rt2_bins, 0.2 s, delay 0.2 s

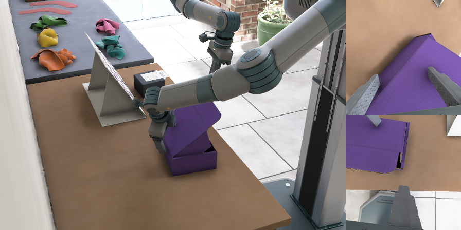R 415 -75 196, 22 0 -97, -2 -100 0, 0. L 623 62 94, -24 -44 -86, -50 -70 50, 103. Base. Camera 936 1283 959, -23 -82 -52, -96 27 -1

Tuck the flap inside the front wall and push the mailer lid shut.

0 131 154 131 128 156 128 255 128 128 128 128 128 128 50 128 128 128
